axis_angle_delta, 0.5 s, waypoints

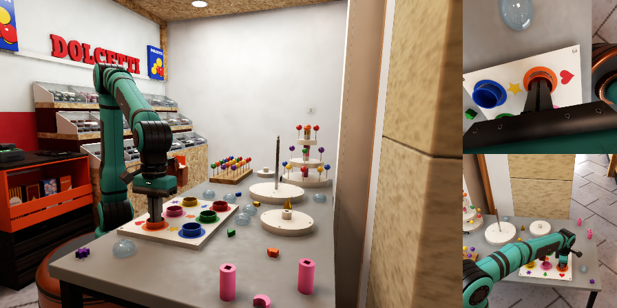R 616 -150 814, 0 0 -100, -94 -33 0, 4. Camera 1221 -545 1101, -64 75 -15, 76 65 1

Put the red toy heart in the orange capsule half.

position: 0.0 -0.1 1.7; rotation: -0.30 0.18 -0.94 0.2; gripper: 0.7
